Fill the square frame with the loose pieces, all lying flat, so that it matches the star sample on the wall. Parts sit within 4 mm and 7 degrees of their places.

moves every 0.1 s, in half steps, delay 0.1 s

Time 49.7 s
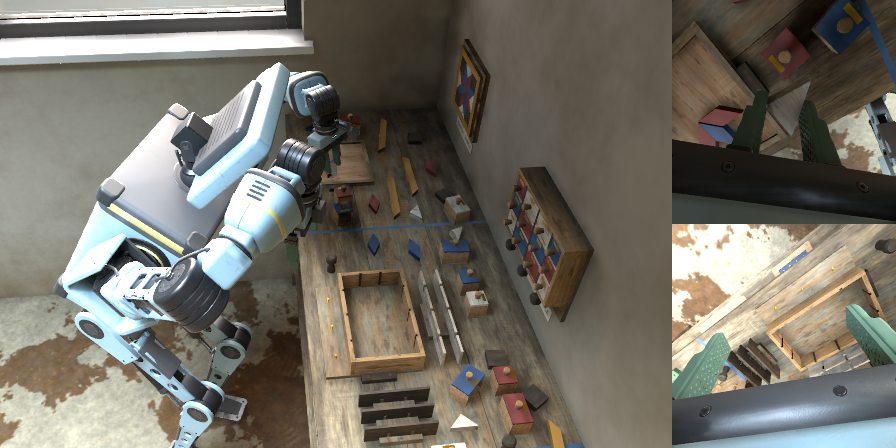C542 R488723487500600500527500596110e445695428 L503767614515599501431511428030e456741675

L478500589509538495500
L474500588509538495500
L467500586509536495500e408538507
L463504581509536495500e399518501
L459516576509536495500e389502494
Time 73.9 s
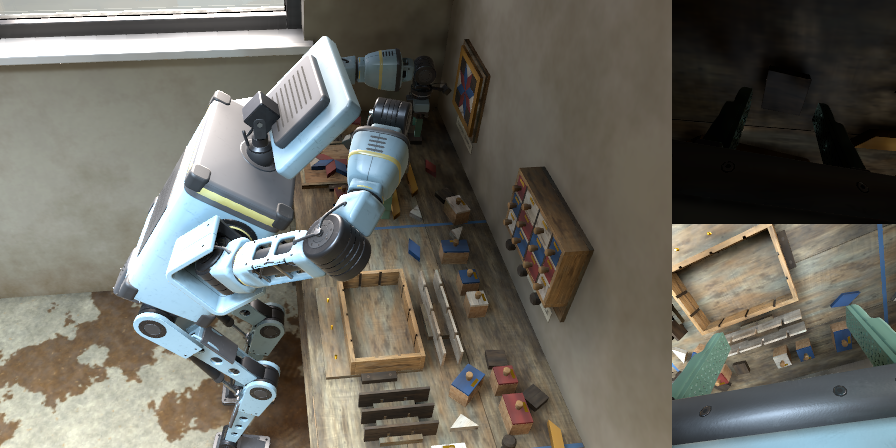C542 R531723525500600500501500600110e505695457 L572789691500600500499500400058e495735684

hold
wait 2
L502518499502500499500
L501534497
L499534498
L500522500
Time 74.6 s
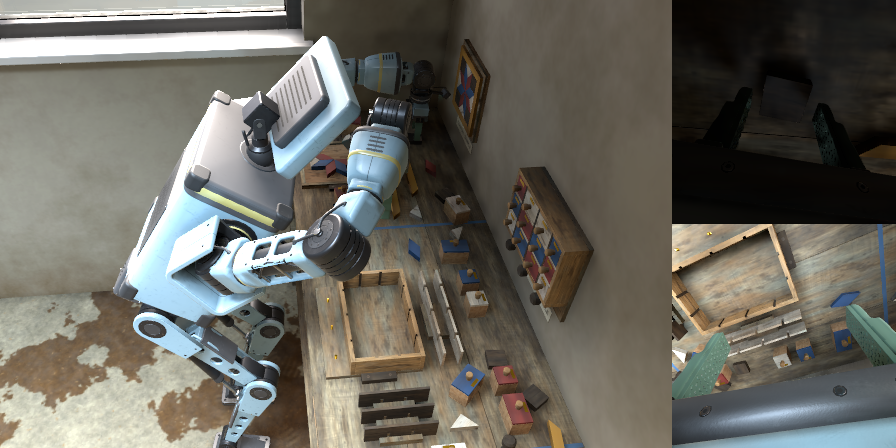C542 R531723525500600500501500600110e505695457 L572793691500600501499501400058e495736684

L500512500
L500506500
hold
L500502500
L500500500499500498480
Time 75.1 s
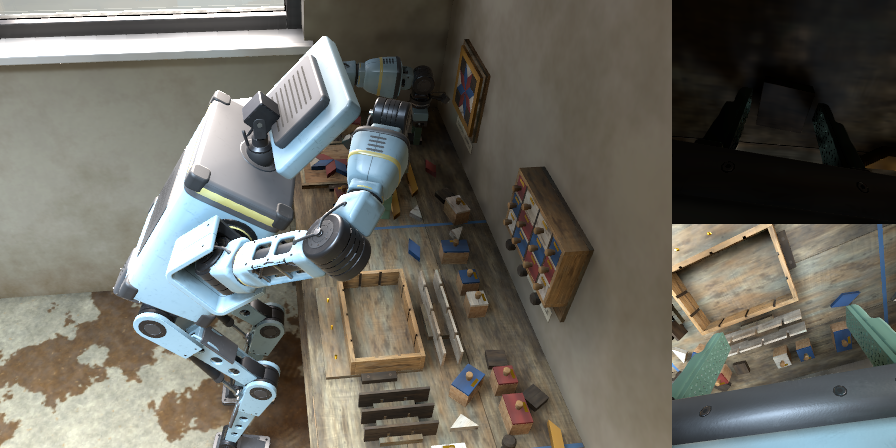C542 R531723525500600500501500600110e505695457 L572796691500600501499501400058e495737684

L500500500
hold
hold
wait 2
L500466500501500502490
L500430500
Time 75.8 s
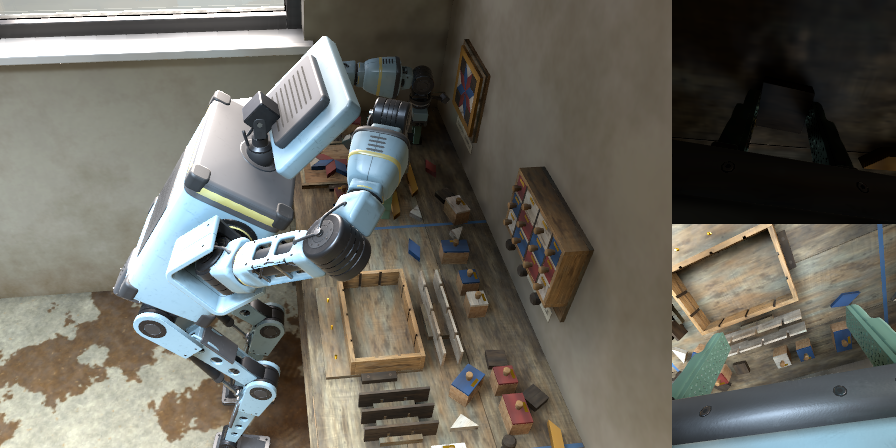C542 R531723525500600500501500600110e505695457 L572796691501600501499501400044e494737684

L499406498500502500500e499472496
L495404491500504500500e497474497
L478424465500506500500
L460448435500508500500
L448472422499510503500
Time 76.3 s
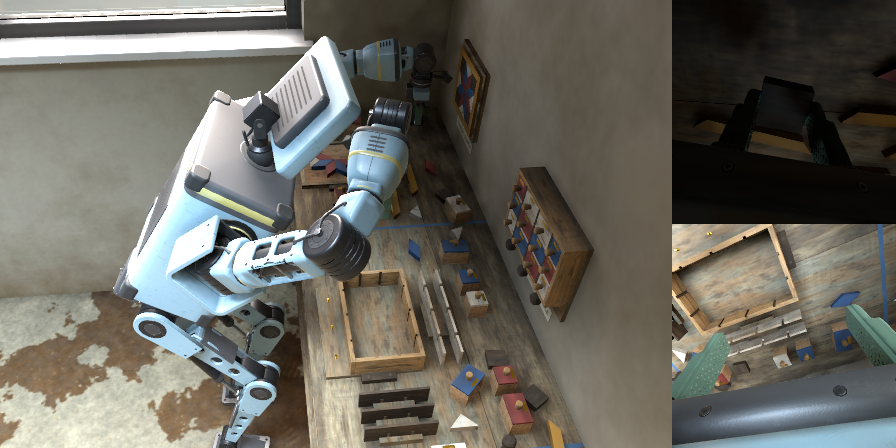C542 R531723525500600500501500600110e505695457 L570775687501600501497501400043e493731685

L443488415499510503500
L442500412498510501500
L441502410498510501500
L441502410499510503500
L441502410499510503500e489504506
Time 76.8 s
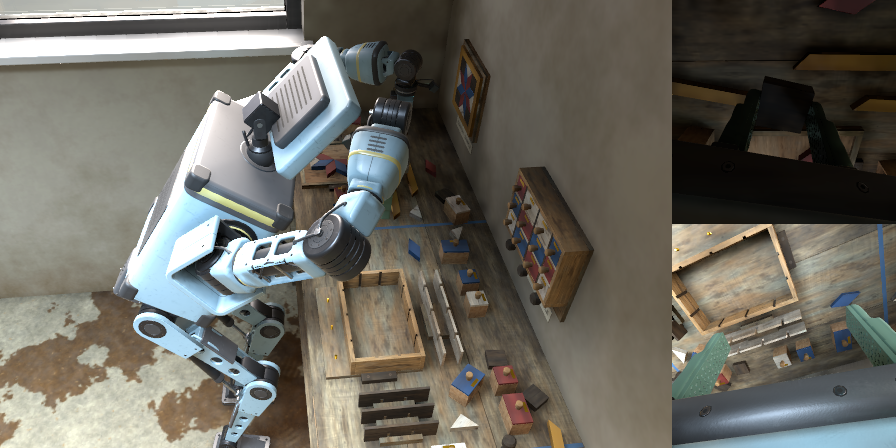C542 R531723525500600500501500600110e505695457 L555771665501600501487501401043e483730690

L443502409498512501500e493506504
L442502412498510501500e500502500
L443500413499510503500
L446502419497510503500
L456502430498508501500
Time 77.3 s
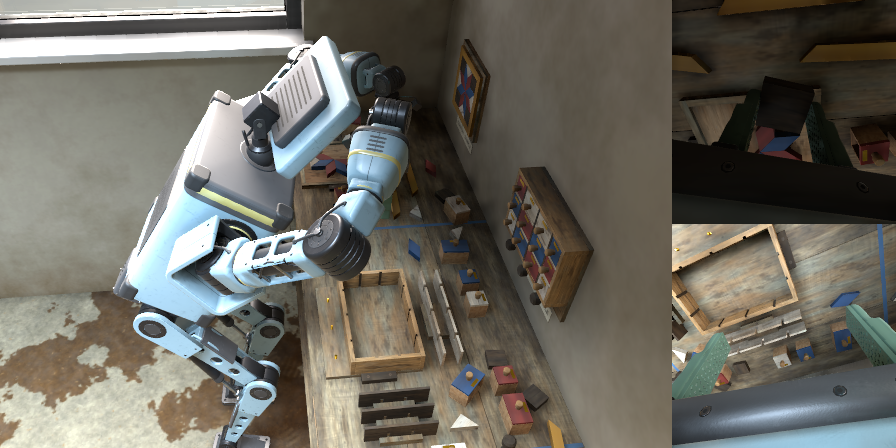C542 R531723525500600500501500600110e505695457 L540771642501600501478501402043e481730691

L466502448498506501500
L480500471
L492500490
hold
hold
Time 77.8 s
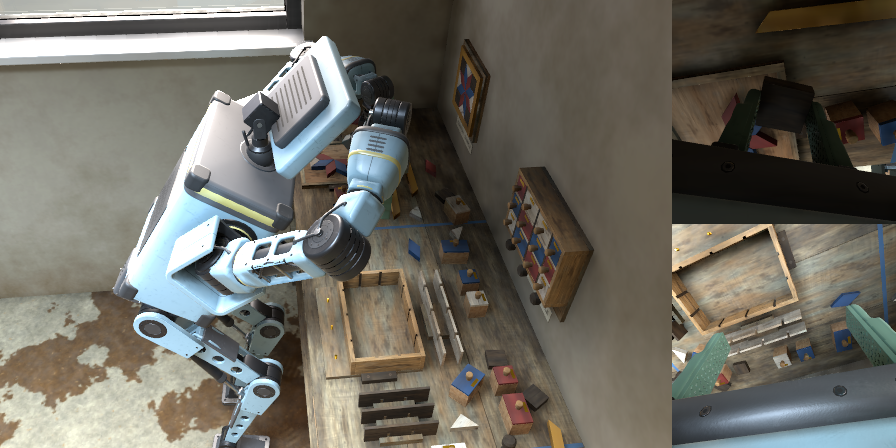C542 R531723525500600500501500600110e505695457 L532771631500600500473500404043e483728690

B499498504
B498493515
B496485531
B495477547
B494472559
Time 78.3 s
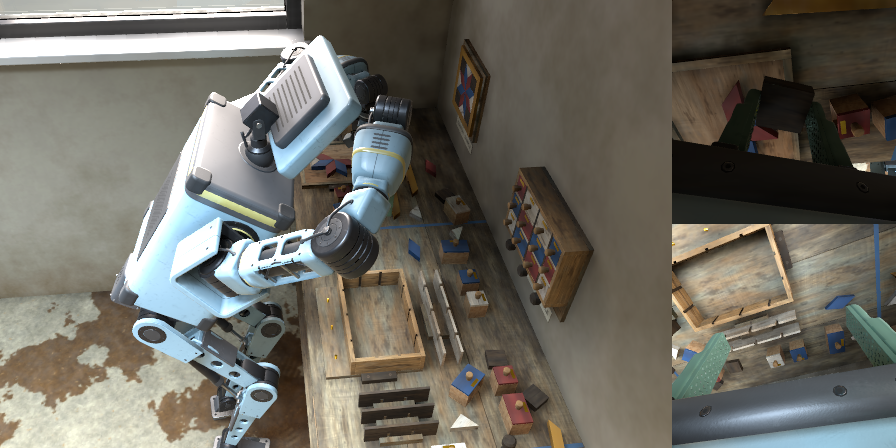C542 R532723528500600500495500600110e508695458 L526771633500600500480500402043e476728689

B494469566
B494468567
B494469565
L502500499 B494472559
B495478547
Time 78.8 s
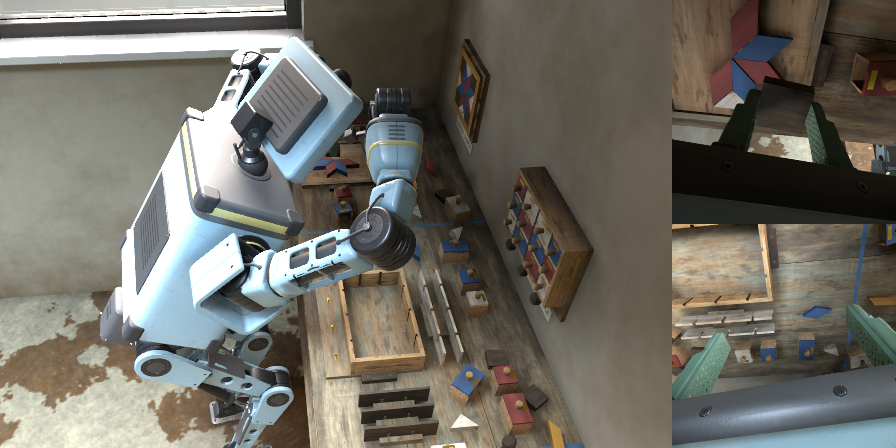C542 R532723537500600500471500596110e526695464 L501771638500600500504500400043e440728680

B496484534
B498492517
hold
hold
hold
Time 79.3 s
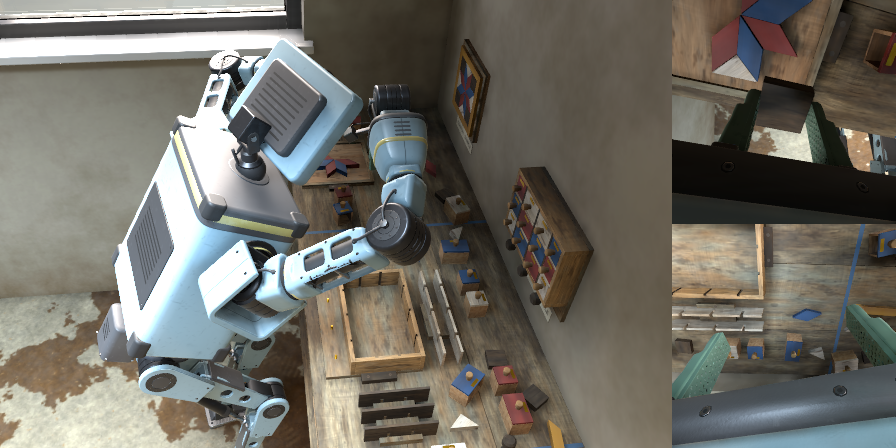C542 R532723540500600500463500593110e533695467 L493771638500600500512500401043e425728673

hold
hold
L500534500511500501500
L499568503522500503500
L499578503527500504500
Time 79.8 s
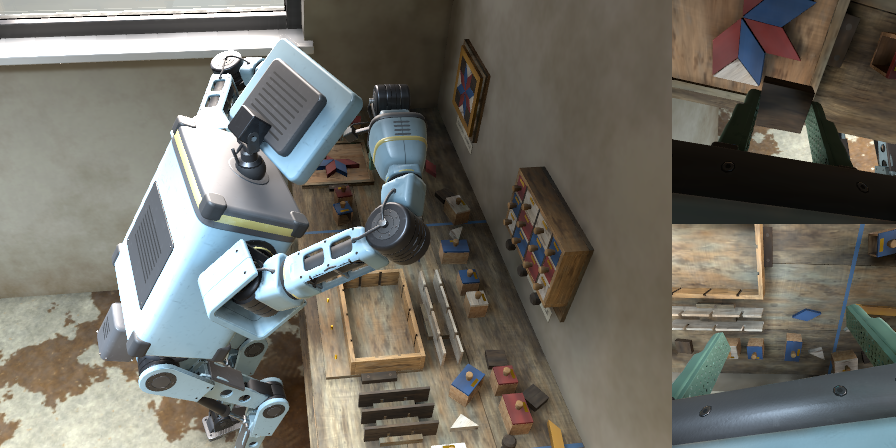C542 R532723540500600500463500593110e533695467 L493776638499600505512505401043e425728674

L499566503524500503500
L501536502
L500512500
L498500501500500500500
hold
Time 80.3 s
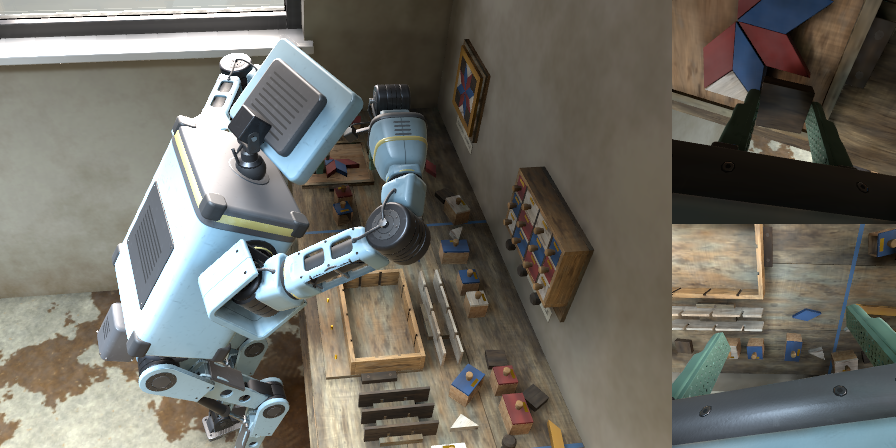C542 R532723540500600500463500593110e533695467 L493787638498598518512519402043e431730673

L500500500
L501506502
L501512504e501514502
L501518504e501514502
L501522502
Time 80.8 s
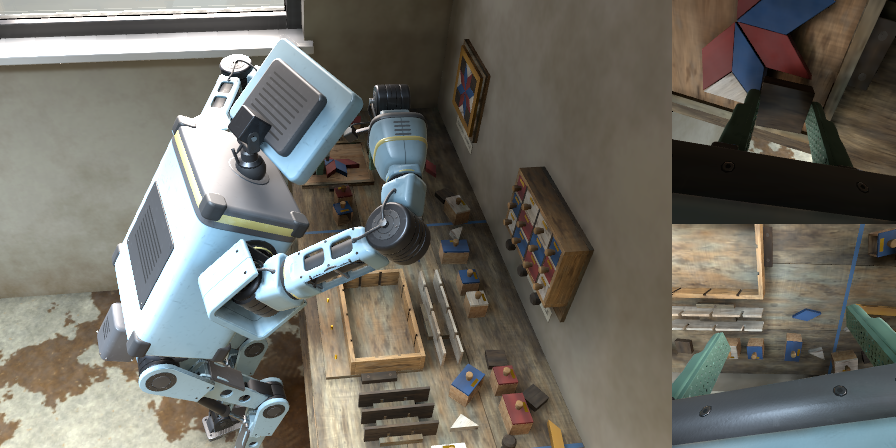C542 R532723540500600500463500593110e533695467 L493789639498598519512519402043e431731674

L501520502
L501516502
L501510502
L501504502
hold
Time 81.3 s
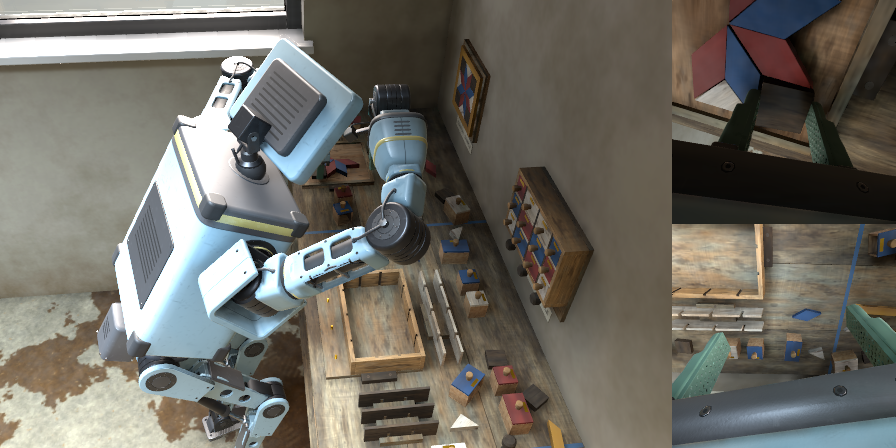C542 R532723540500600500463500593110e533695467 L493793639498598519512519402043e431733674

hold
L500500500502500499510
L500500500502500499506
hold
hold
hold
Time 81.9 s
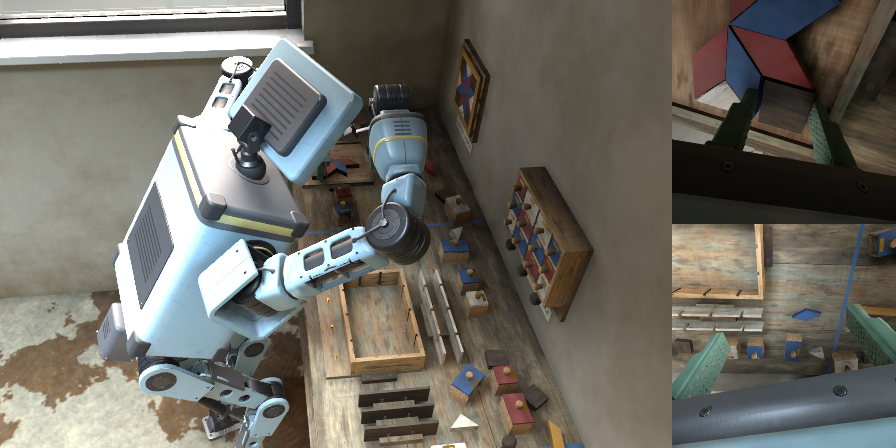C542 R532723540500600500463500593110e533695467 L493793640498598519512519403049e431733674

hold
R522514476501520497460 L501472497491500499500
R543530452503542497460 L501444497485500499500
R556538433505554496460 L503428495480500498500
R561542430507560496466e495526420 L502428493480500498500
R563542429507562496500 L501438496482500497500
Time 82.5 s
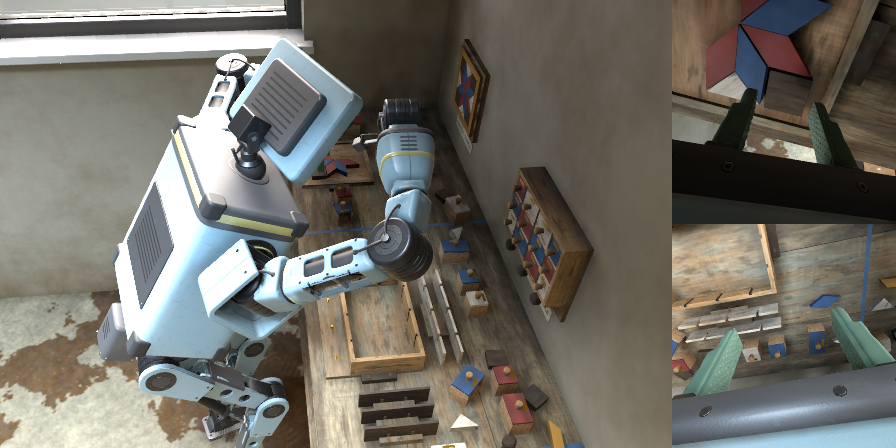C542 R539728531503600502488498599077e534699457 L493783639499599510512510401049e427730674

R563542429507562496500 L499452496487500498500
R564542431510562497500 L499474498492500501500
R564542431510560497500
R563542429510560497500
R563542429510560499500
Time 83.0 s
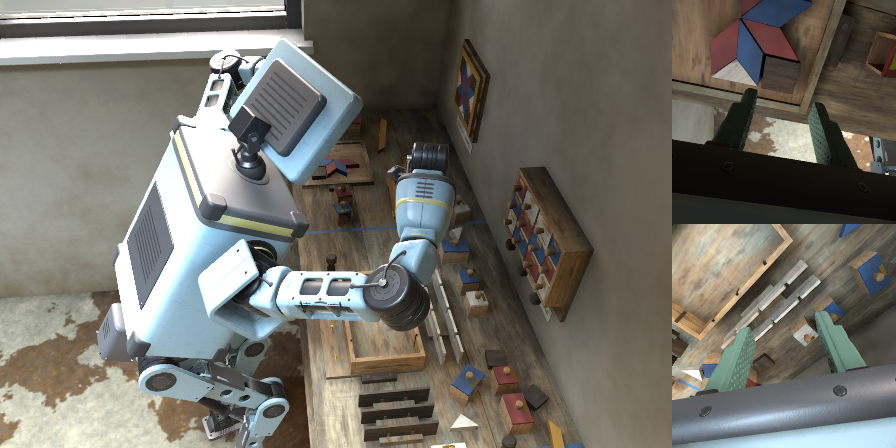C542 R557740512508599507544490589058e532708437 L493773638500600500512500401049e425728674

R563542429511562501500 L500500500
R564542431513560500500
R564542431512560498500
R563542429513560500500
R561540430513560502500
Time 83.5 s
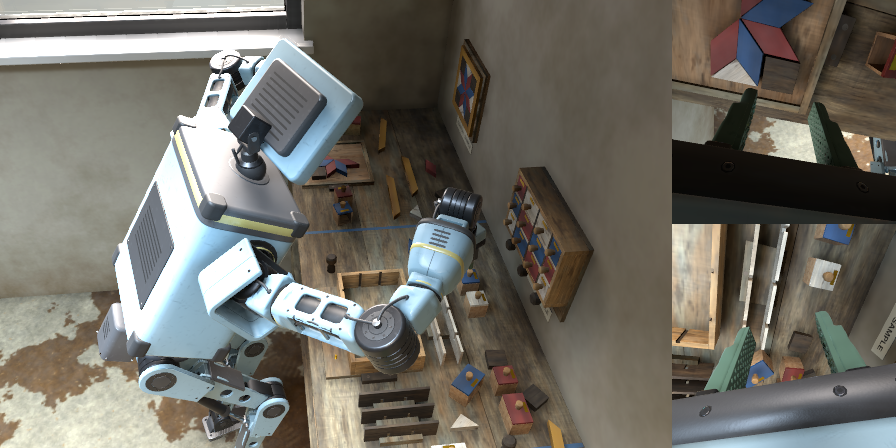C542 R574751493514598512585482549058e527720424 L493773638500600500512500401049e425728674

R563542429513560502500
R561542430515558501500
R558542427515560501500
R548542415516560503500
R539540405518560503500
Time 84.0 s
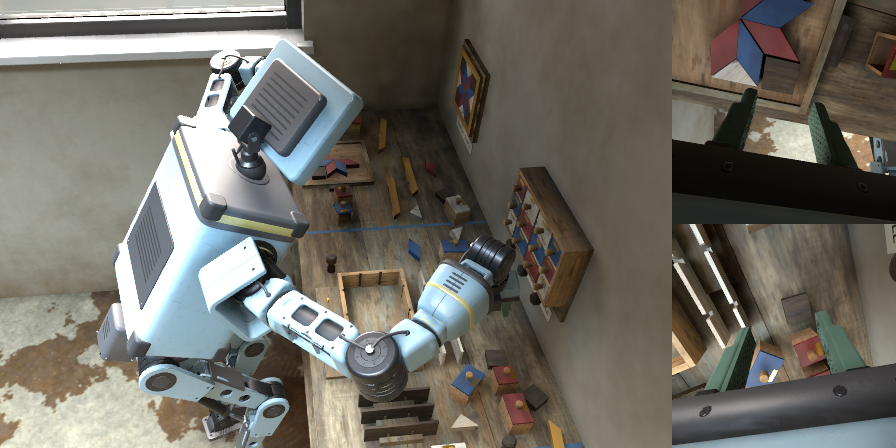C542 R591762474519597516598481493058e523728416 L493773638500600500512500401049e425728674

R541540399518558503500e471524469
R550540406518556505500e484514484 L500500500e501508502
R568540432519556506500e509506508
R579538460518554505500e532500527
R573532478514544504500
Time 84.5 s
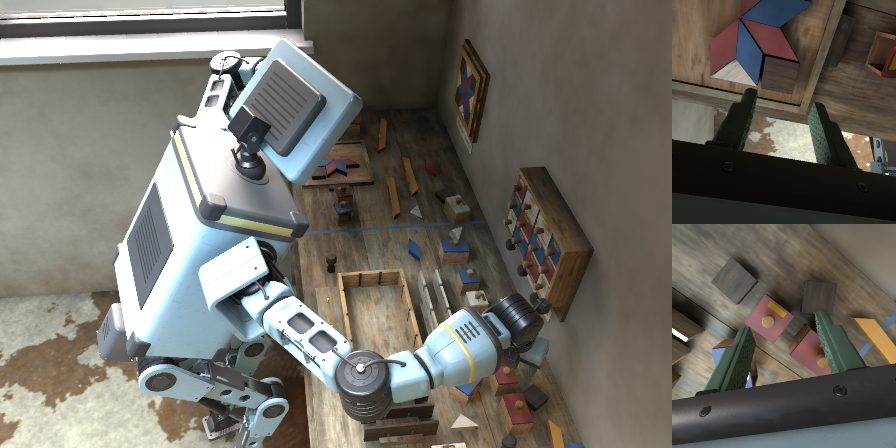C542 R604773450525595521580492441058e519734411 L493773638500600500512500401049e425729674

R556524486511534503500
R532512494506518500500
R511502501502506499500
hold
hold
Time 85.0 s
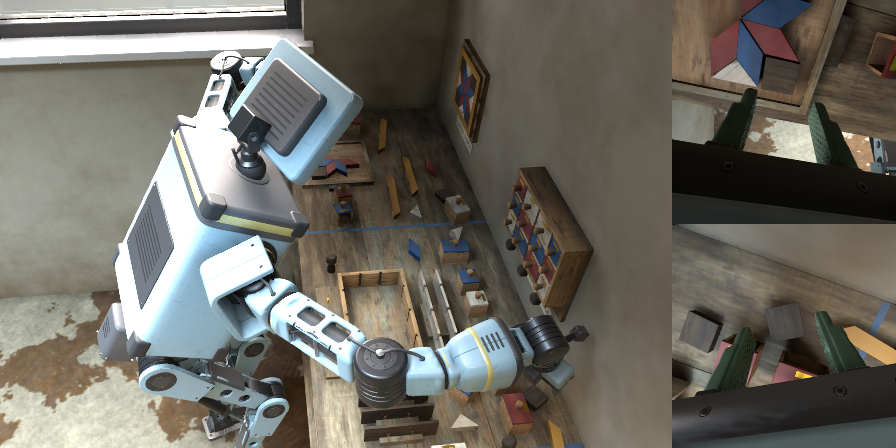C542 R617779446528593523563500422058e526734418 L493773638500600500512500401049e425729674

R500500500
hold
R499506503
R498514507
R496524508
R497532505
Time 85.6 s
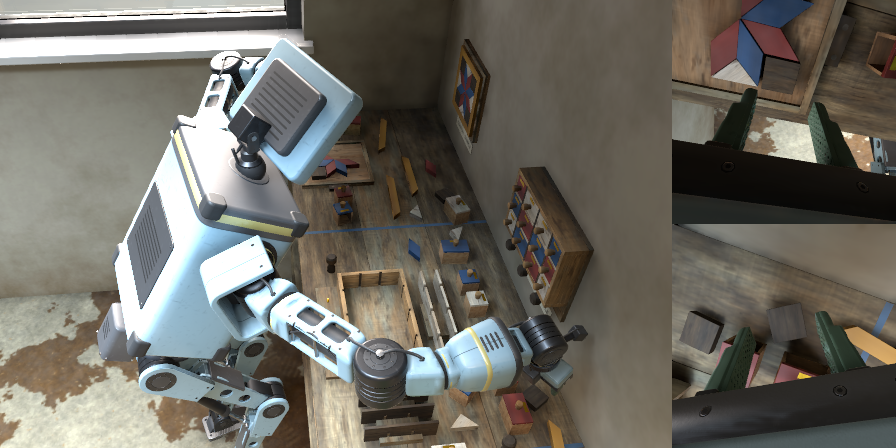C542 R616780447528593523563500422058e526734417 L493773638500600500512500401049e425729674

R500536500
R500536500
R500526500
R500512500
R500502500
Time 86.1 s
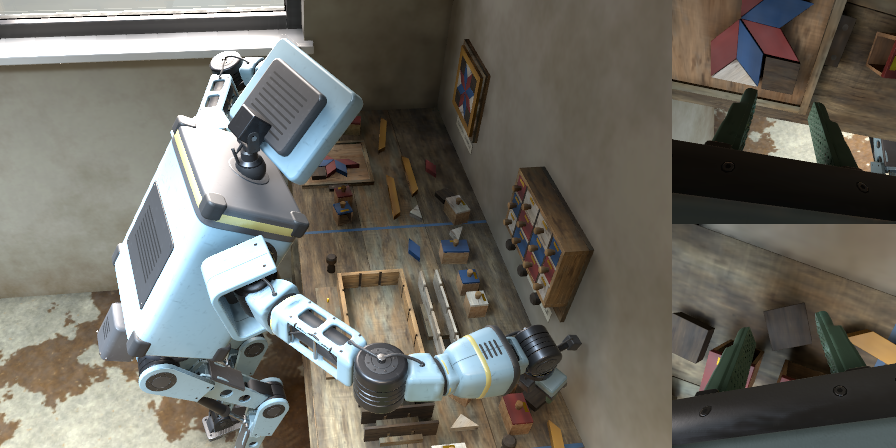C542 R616789448528593522563500422058e526737417 L493773638500600500512500401049e425729674

hold
hold
R503514501
R504528501
R503530501
R502522499
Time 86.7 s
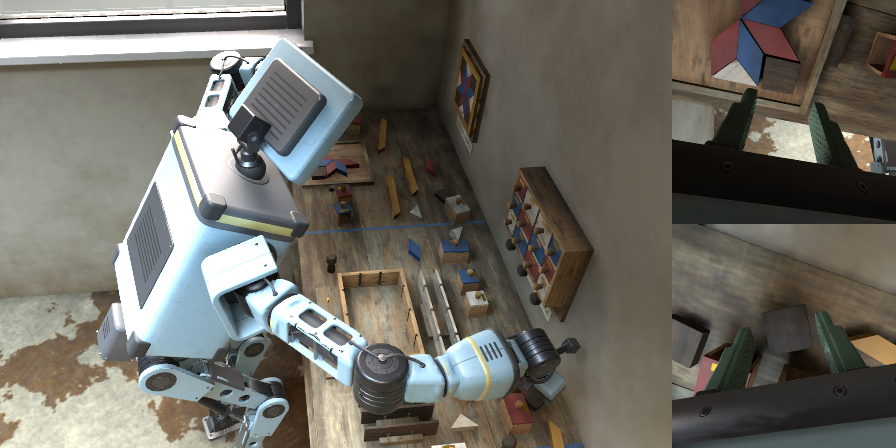C542 R617792448528593523563500422058e526738417 L493773638500600500512500401049e425729674

R499514498
R497510499
hold
R497506499498500501481
hold
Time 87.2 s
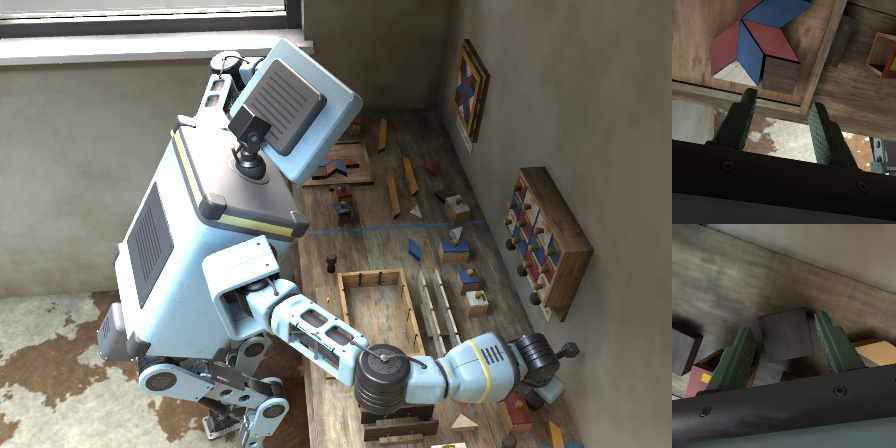C542 R617794448528593523562500422057e526739418 L493773638500600500512500401049e425729674

hold
hold
hold
hold
R496468499500500500492
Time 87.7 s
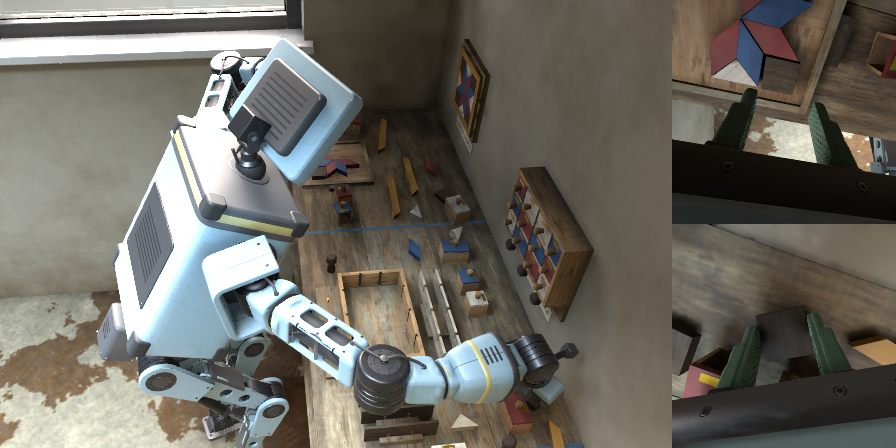C542 R617795448528593522562500422043e526739418 L493773638500600500512500401049e425729674

R491434497
R489412493500498500500
R485410492497496503500e491466499
R461426504494496506500e484472488
R431450522490494508500
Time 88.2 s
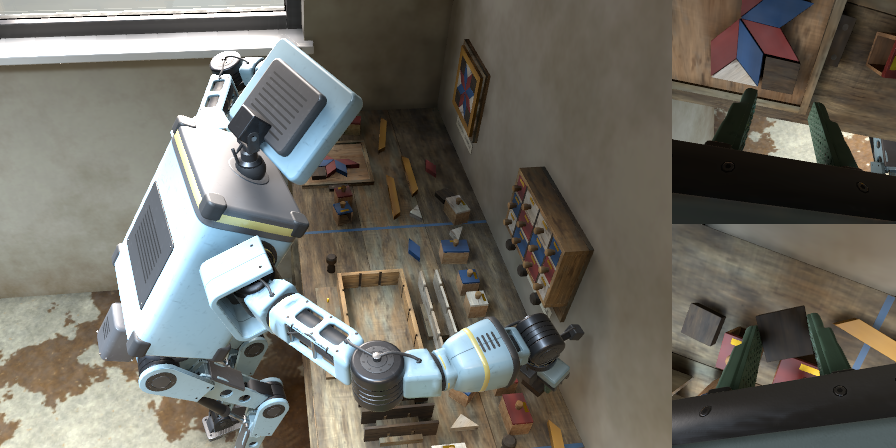C542 R613776446527594521564499423043e524734416 L493773638500600500512500401049e425729674

R413478530490492509500
R409492538490490509500
R421500555490490509500
R437502573493492511500
R452502587493492511500
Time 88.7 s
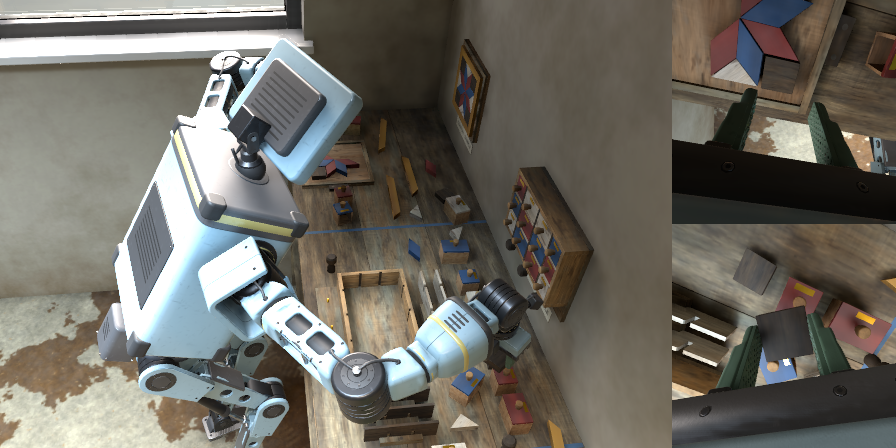C542 R592772457518597514569497428043e517733410 L493773638500600500512500401049e425729674

R465502593492492509500e534476535
R470500596492492509500e539470544
R468500596492494509500e541474548
R465500593492492509500e539476550
R460500591492490509500e539476555
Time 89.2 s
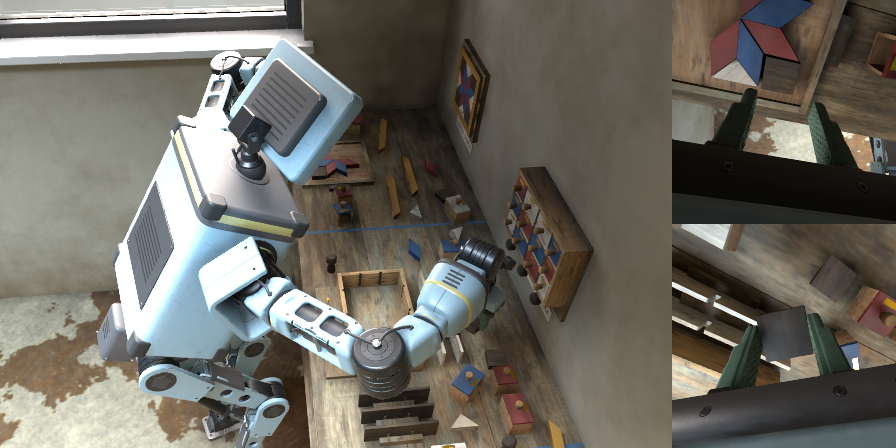C542 R582772483509599507574498433043e526728419 L493773638500600500512500401049e425729674

R451500581490492509500e534478552
R444500573493492511500e528482548
R450500558494494508500e521486537
R460500545496494506500e513486527
R480500523
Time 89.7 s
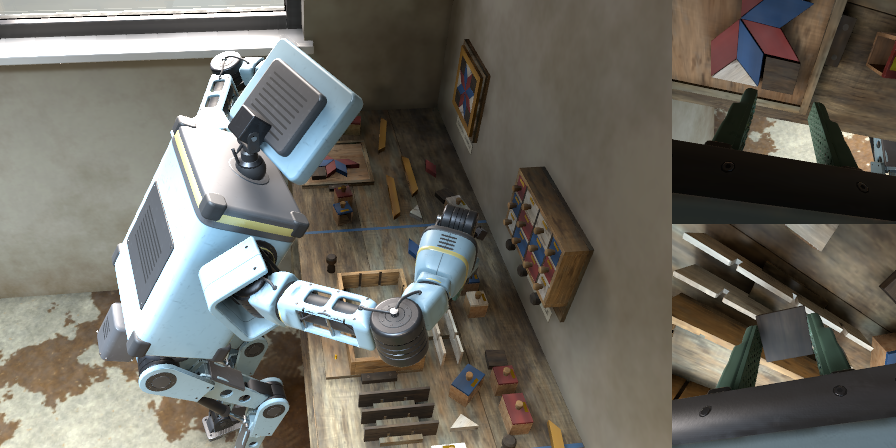C542 R569772502501600500579499439043e534722432 L493773638500600500512500401049e425729674

R494500506
R499500498501500502500
hold
hold
hold
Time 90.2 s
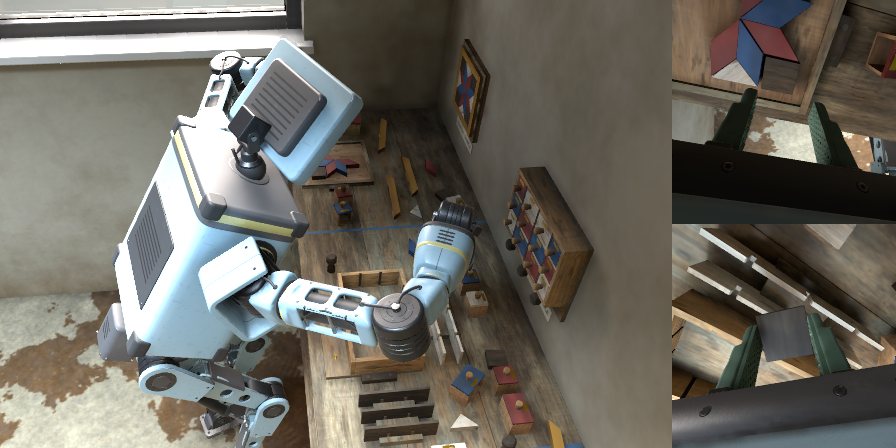C542 R567772504500600500580500440043e535721434 L493773638500600500512500401049e425729674

B500503506
B500507518
B499512532
B499516544
B498520554
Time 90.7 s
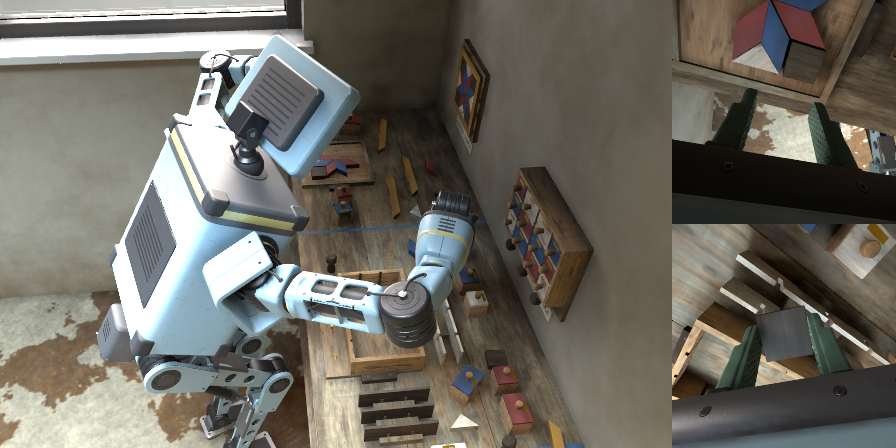C542 R567772516500600500584500445043e538721442 L484773646500600500519500402049e416729676

B498524563
B497526570
B497527573
B497528575
B497528576
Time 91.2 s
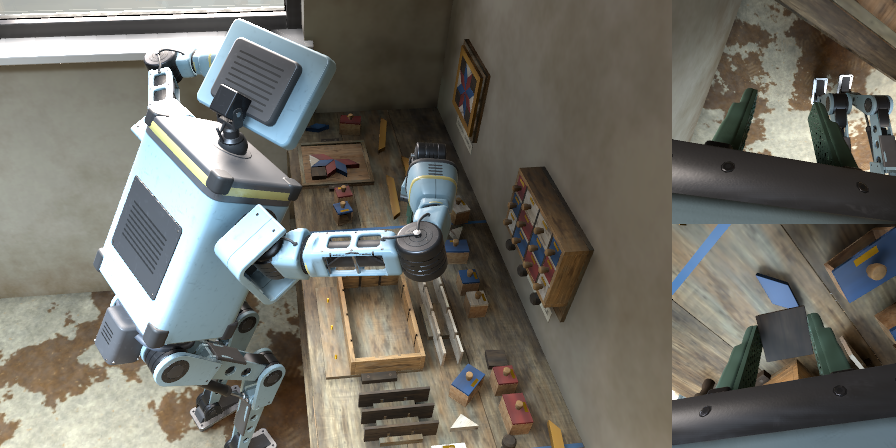C542 R558772564500600500595500468043e549721482 L446773668500600500542500409049e375729681

B497527574
B497525568
B497523562
B498520552
B499515541
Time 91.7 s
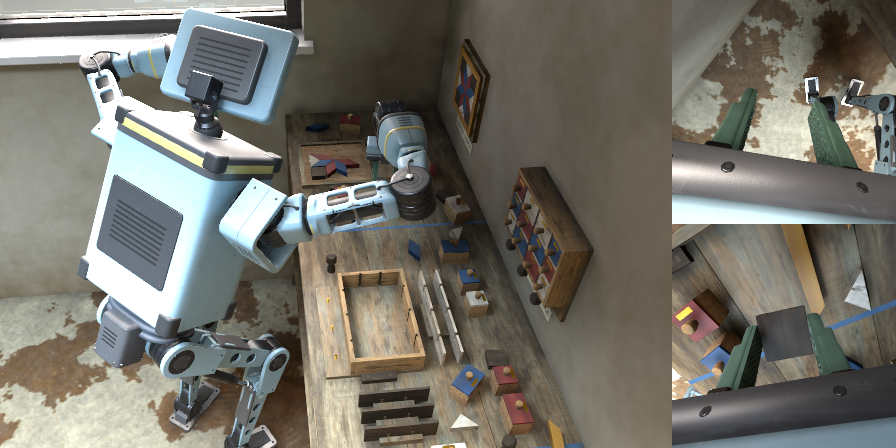C542 R537772608500600500600500493043e549721528 L402773680500600500564500423049e329729674

B499511529
B499506517
R502500499
hold
hold
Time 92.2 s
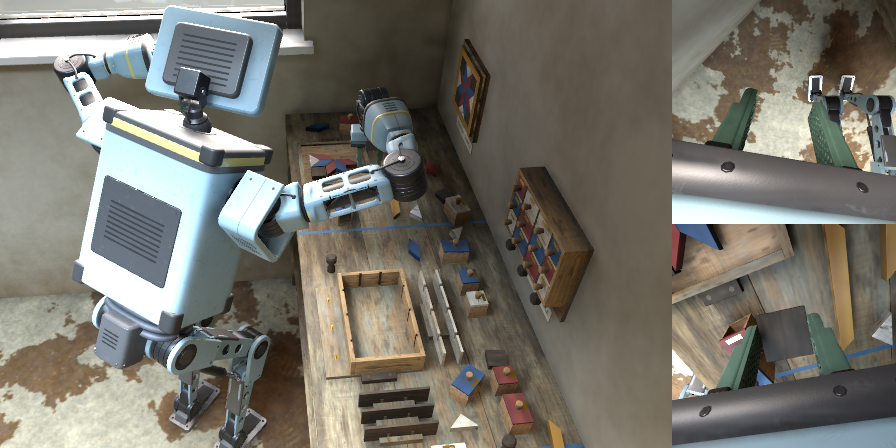C542 R529772620500600500600500500043e545721544 L388773682500600500570500428049e312729669

hold
hold
hold
hold
R490494528510498505500
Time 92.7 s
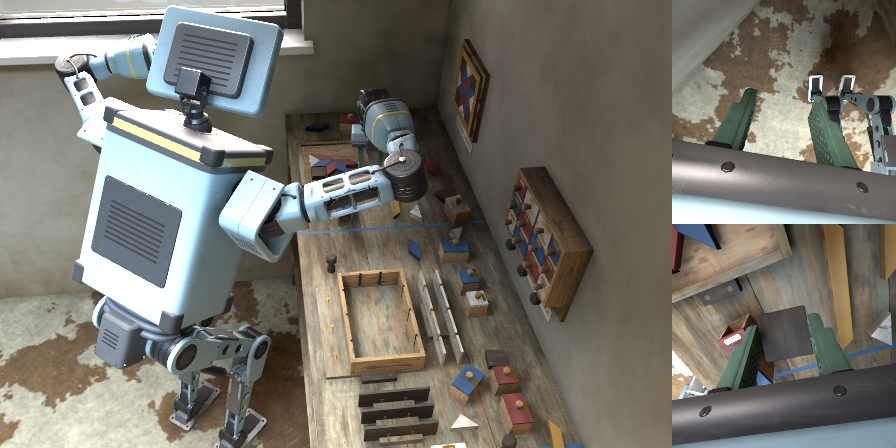C542 R529772620500600500600500500043e545721544 L389773682500600500570500428049e313729669

R479490559519496513500
R473490574524494515500
R473494574526494515500
R473504572526494515500
R475518567526494515500
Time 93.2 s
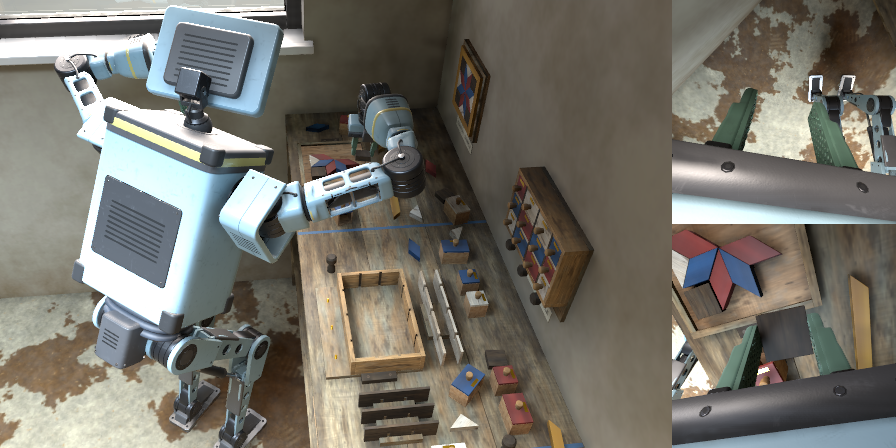C542 R523770636488598518599511506043e545723549 L389773682500600500570500428049e313729669

R482542548523494513500
R488560529523496512500e508534493
R495566512
R499558503505500503500
R500538500
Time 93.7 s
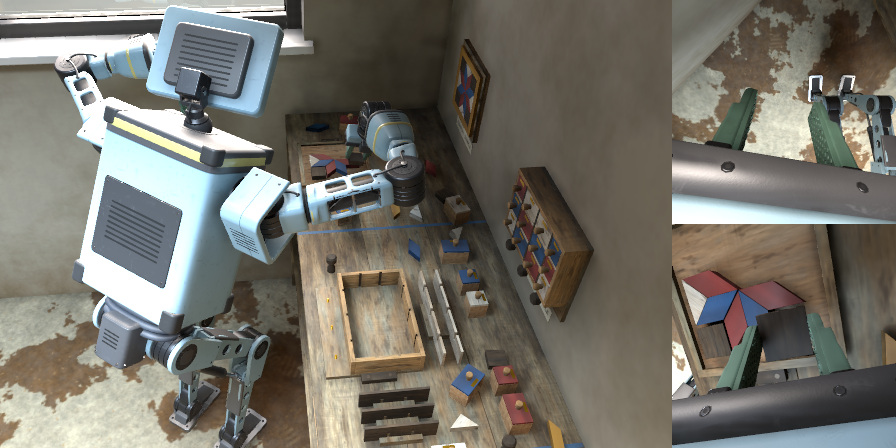C542 R520783645478592533598519512043e546730551 L389773682500600500570500428049e313729669

hold
R499500498
hold
hold
R500504500
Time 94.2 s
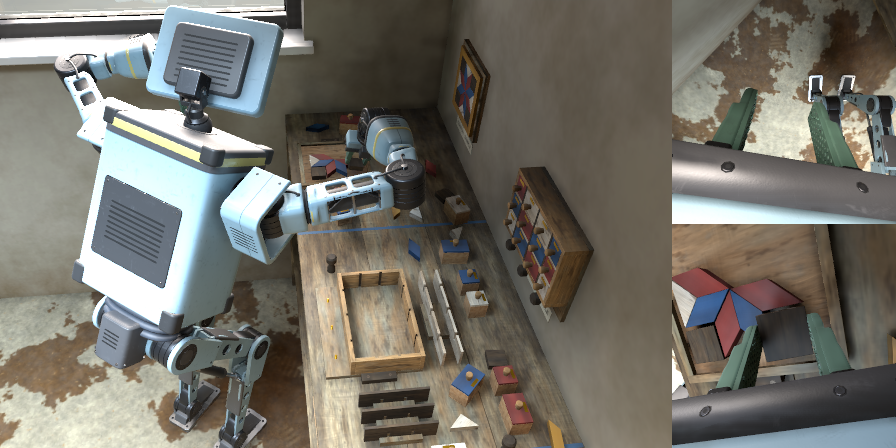C542 R520786645478592533597519512043e547733551 L389773682500600500570500428049e313729669

R500508500502498499500
R500516500
R500520500
R498520501
R496516501
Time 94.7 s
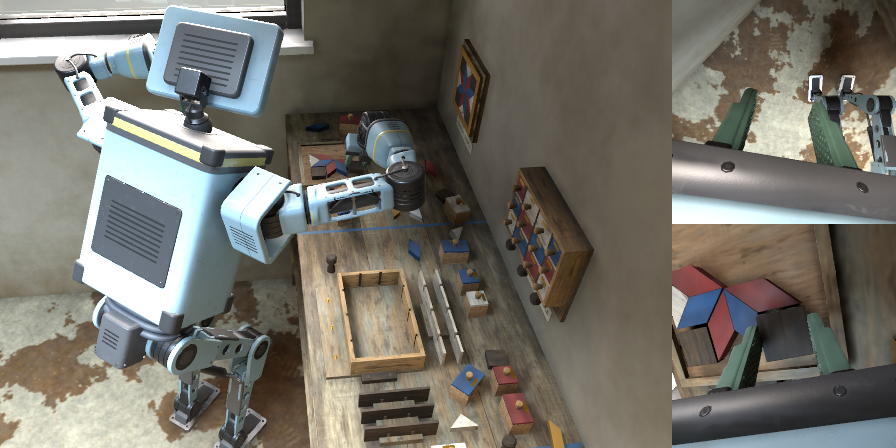C542 R520790645478592534597518513043e547734551 L389773682500600500570500428049e313729669

R497510503
R497504503
hold
R500500500
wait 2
R500500500500500500510
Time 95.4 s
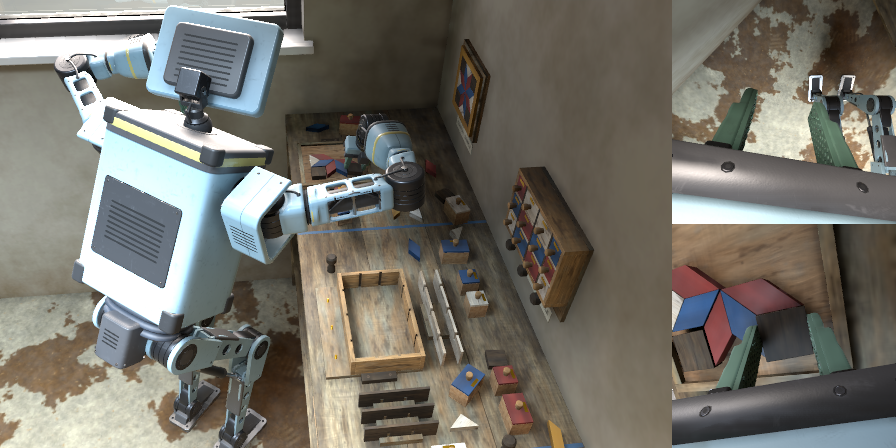C542 R519792646478592534597518513043e547735551 L389773682500600500570500428049e313729669

R500500500500500500506
hold
hold
hold
hold
R500466500
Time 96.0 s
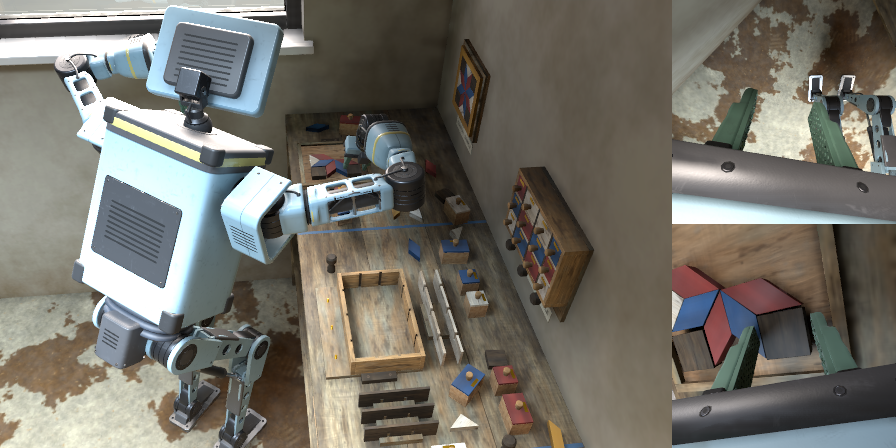C542 R519792646478592534597519513049e547735551 L389773682500600500570500428049e313729669

R501430497500500500495
R509406482495502497500e496458489
R521406460491504497500e497452472
R535430428488506495500e503470444
R548464396486506494500
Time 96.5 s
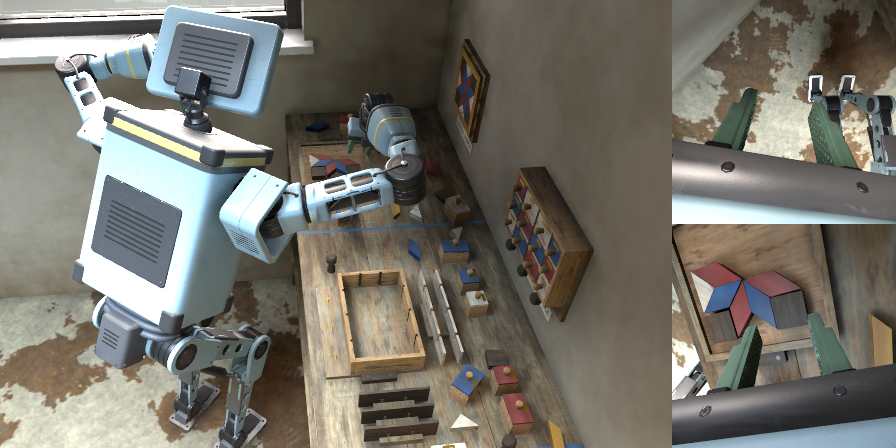C542 R522772640481593531598517510044e546727548 L388773682500600500570500428049e313729669

R555488383486506494500
R558498380486506494500
R556502381486506494500
R557502383486506494500
R557502383487508494500
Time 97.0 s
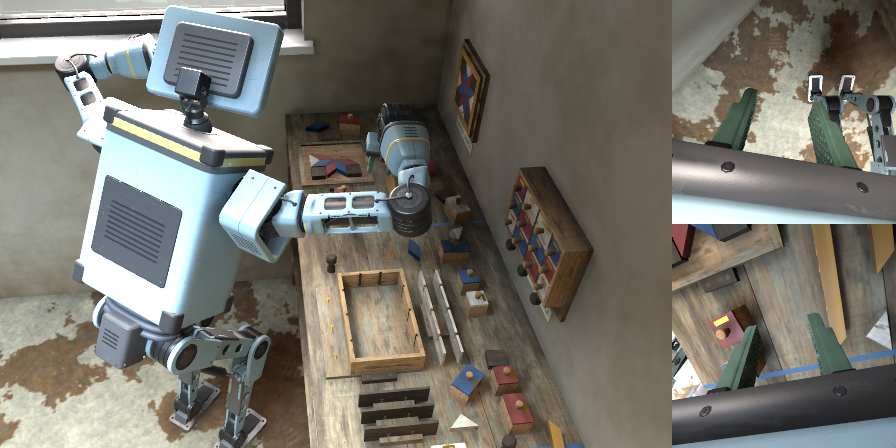C542 R537769608487597520599512502044e547730524 L389773682500600500570500428049e313729669

R558504380487506492500
R556502381485506492500
R558504380485506492500
R555514383485506492500
R553530390485506492500
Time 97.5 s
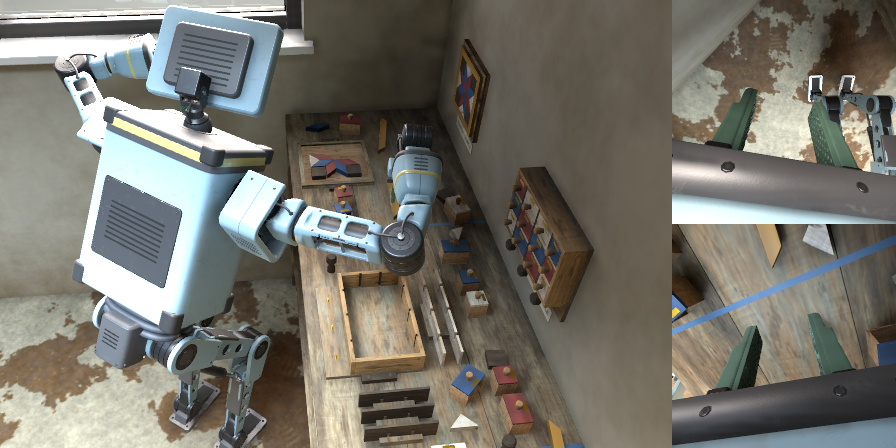C542 R552770577495599509600506495044e542738501 L389773682500600500570500428049e313729669

R539556418487506494500
R523578453492506494500
R510576478494504496500
R504560492
R500534500
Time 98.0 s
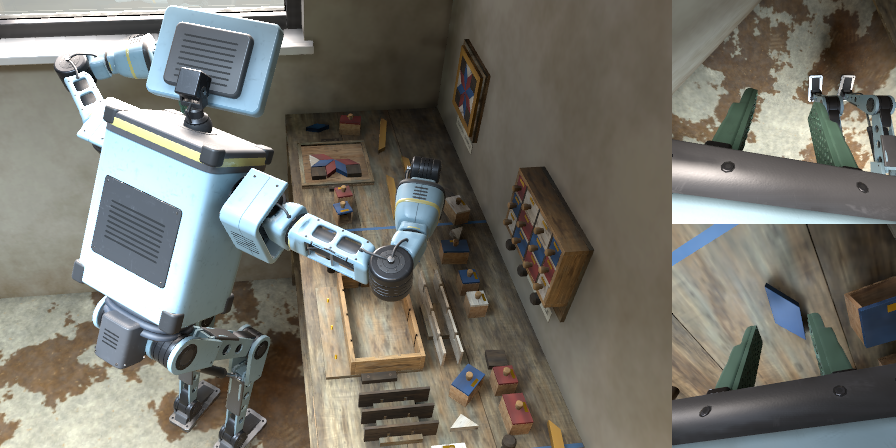C542 R559786561500600501600500490044e535745489 L389773682500600500570500428049e313729669

hold
hold
hold
R502520499e498508501
R502538499e497508499
R502536499e497506499
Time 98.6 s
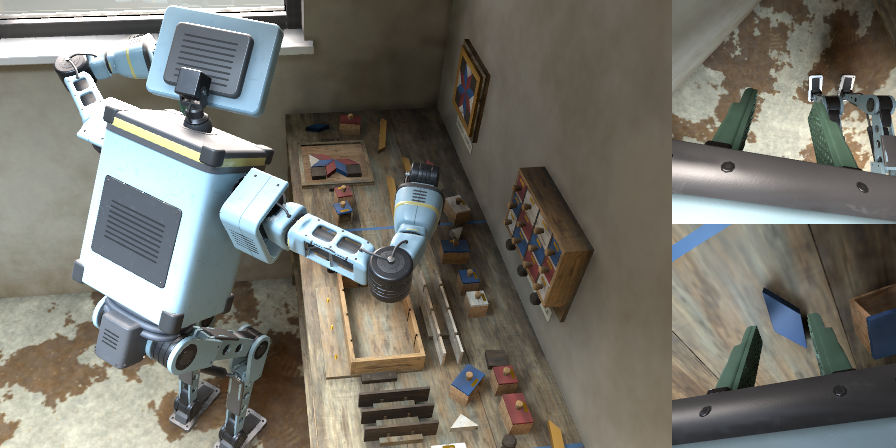C542 R559790561500600501600500490044e535746488 L388773682500600500570500428049e313729669

R500522500
R500514500
R500508500
hold
hold
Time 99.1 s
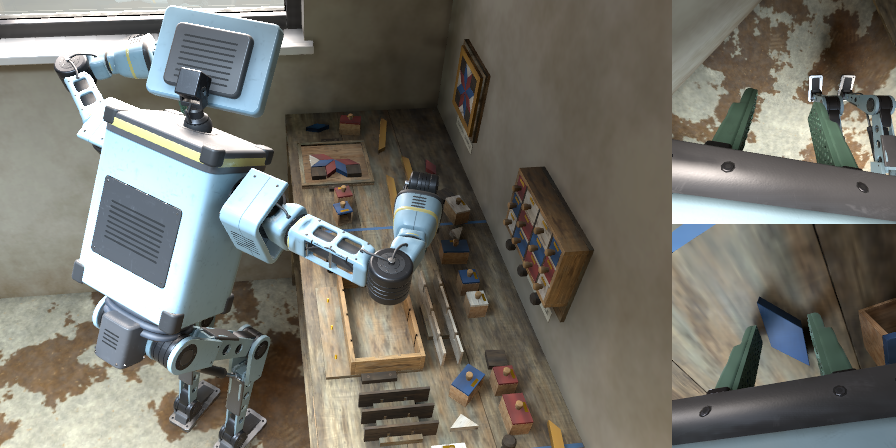C542 R559796561500600501600500490044e535746488 L389773682500600500570500428049e313729669

R500500500500500500480
hold
hold
hold
hold
